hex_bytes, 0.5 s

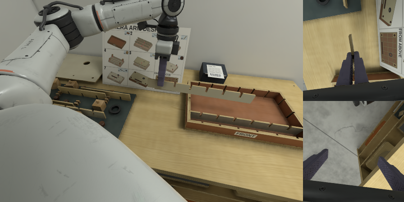R 451 301 -125, 0 100 0, -28 0 96, 128. L 38 332 426, -6 99 -10, 20 11 97, 5. Base. Head 41 46. Camera 462, 0 72 69, 100 0 0

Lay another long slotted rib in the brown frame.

80080080080080080000012389F7A585D8127EFFFF800800800800800
